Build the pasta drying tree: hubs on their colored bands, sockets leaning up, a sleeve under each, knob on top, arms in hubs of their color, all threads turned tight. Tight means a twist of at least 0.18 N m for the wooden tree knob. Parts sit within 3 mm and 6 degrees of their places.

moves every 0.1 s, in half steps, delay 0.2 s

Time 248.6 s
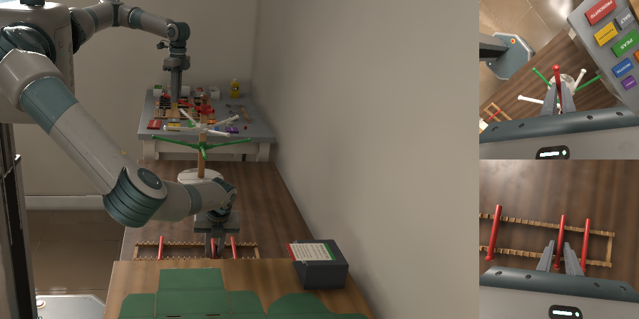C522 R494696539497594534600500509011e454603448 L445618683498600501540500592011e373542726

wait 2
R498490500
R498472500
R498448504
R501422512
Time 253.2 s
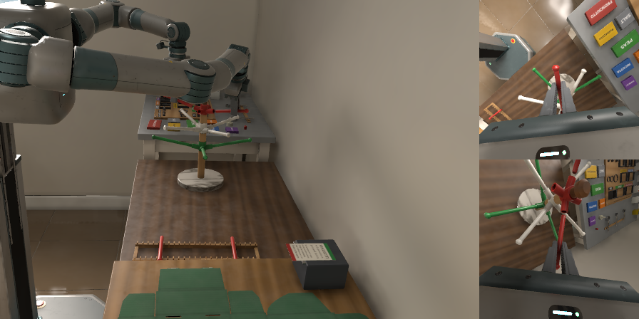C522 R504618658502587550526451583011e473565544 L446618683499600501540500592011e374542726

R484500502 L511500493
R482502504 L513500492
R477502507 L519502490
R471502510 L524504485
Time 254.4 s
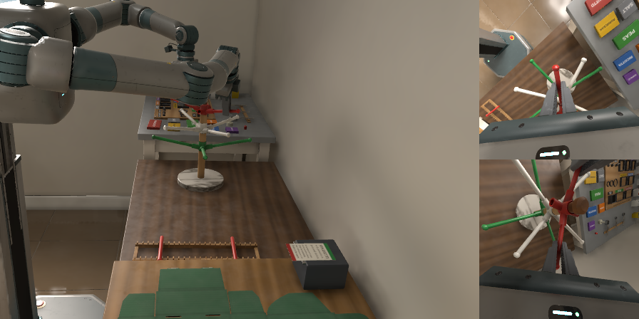C522 R497619661503586550526451583011e472566545 L453620679498600501540500592011e384539724

R493472479 L498464496
R506452453500498500500e521472461 L484444486
R512444430 L474438471
R513456408498504502500 L479452442500496500500e517474494
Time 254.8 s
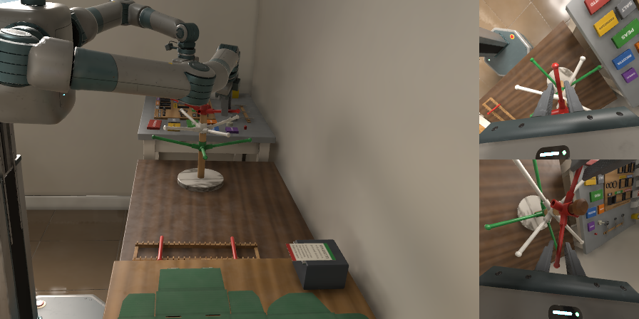C522 R497616658502586550525451583028e474564541 L454615679499600500540500592028e383539724

R515478389495512505500 L490474417500490500500e547466486
R518504369491524509500 L502496385500476498500e581460474
R521524354488534514497 L506510362500462498497e605462465
R518544349486540516500 L506522348500448496500e627464450
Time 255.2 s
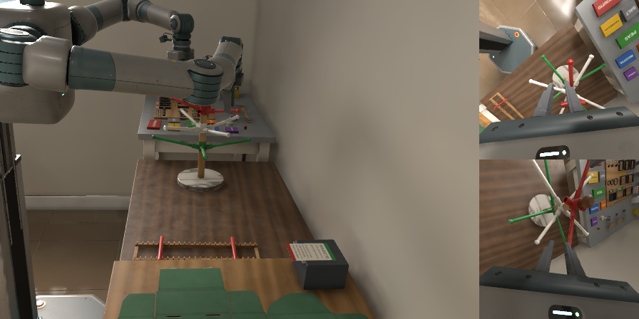C522 R500611639504588548532454582028e480561524 L451609665500600500534500594028e389533722

R516558349486542518500 L503530344497440494500e635468437
R513572355488544520500 L504542346497434494500e646476422
R511582362488544520500 L502554351497432494500
R512588368490544519500 L505564354499432494500
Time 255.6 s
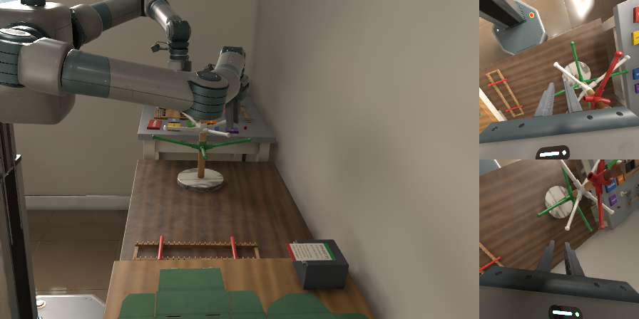C522 R503621612506592540558464574025e482566502 L452615638503600501499499600025e414526710

R512590370490544521500 L505570358499432494500
R512590370492544521500 L505574360501430494500
R510590370494542521500 L503576361501430494500
R511588372496542521500e469542407 L501576361503432494500
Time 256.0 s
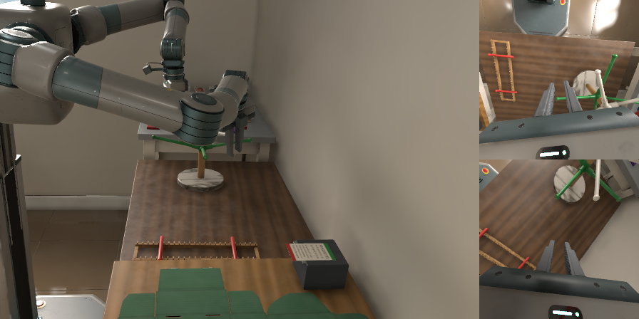C522 R506637588504594533580477555025e479575484 L454628612505600504457499590025e442530688

R511588372499542522500 L502576363503432494500
R511588374501542522500 L502576363503432494500
R511588376502540520500 L502578365503430494500
R510584382502536518500 L502578365503430496500e546586343
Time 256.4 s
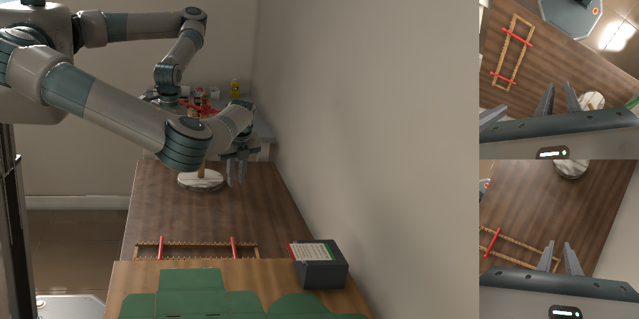C522 R508654565500595531594490532025e472583467 L454642586506599509423499564025e462544658

R509584392502530514500 L502576367503432496500
R508586418503522510500 L502576367503432496500
R505588445503512506500 L500576369504434498500
R503576471500506502500 L499574375504444498500
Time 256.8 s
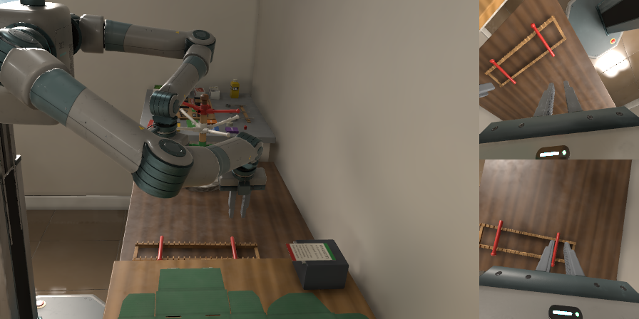C522 R510670545497594534599499512025e464591454 L455657561503599515403499525025e469560629

R499556490 L501572389504456498500
R498530500e501510512 L502578413502470498500
L501582441500482498500
L500574470
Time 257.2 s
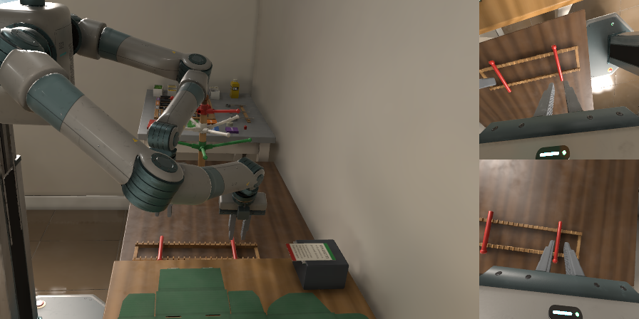C522 R511682541496594534600500510025e461596454 L455671540498598518400499494025e466575607

L501556490
L502532500498500498500e493516495
hold
hold
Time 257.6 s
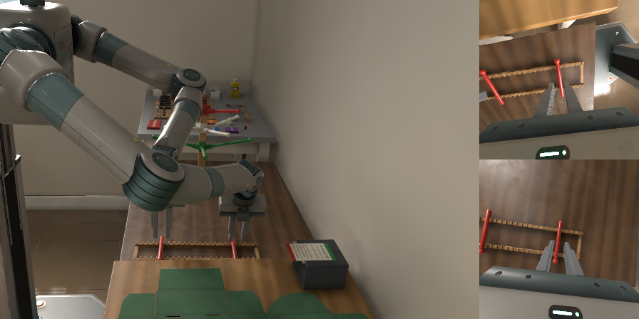C522 R511682541497594534600500509025e461595454 L455682535498598518400500491025e463583602

hold
L498498504
hold
hold
R498498504 L498498504
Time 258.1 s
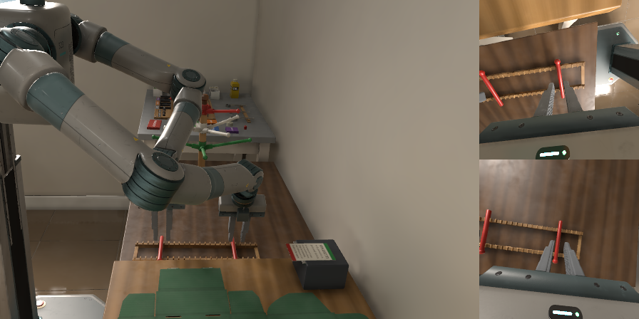C522 R511682541497594534600500510025e461595454 L455683535498598517400500491025e463583602

R497498506 L499498506
R497498506
hold
hold
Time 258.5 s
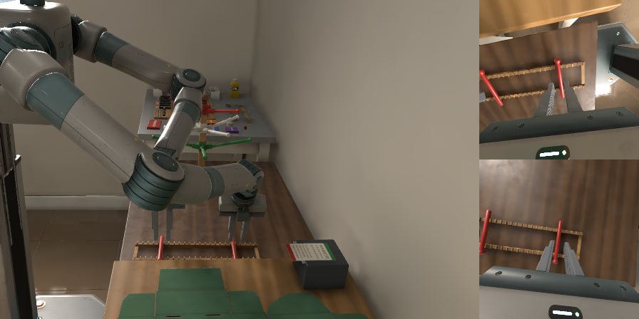C522 R511682541497594534600500509025e462596454 L455683536498598517400500491025e463582602

hold
L496516498
L494536497
L491554495
L494560497
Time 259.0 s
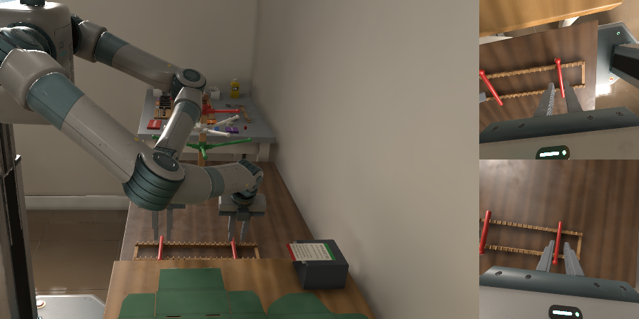C522 R511682541497594534600500510025e462596454 L455684536498598517400500491025e463584602

L496550498
L496536500
L498518500
L498506500500500500475
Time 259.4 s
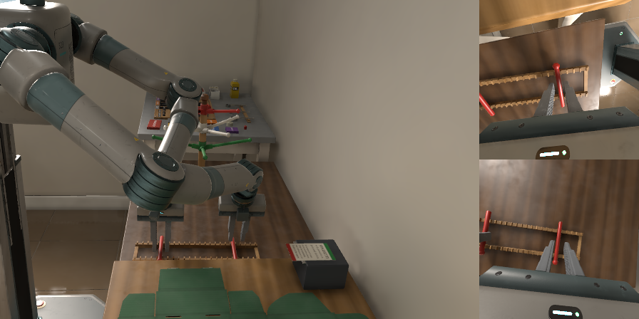C522 R511682541497594534600500510025e462596454 L454694535498598518400500491025e460591600

hold
hold
hold
R498500502
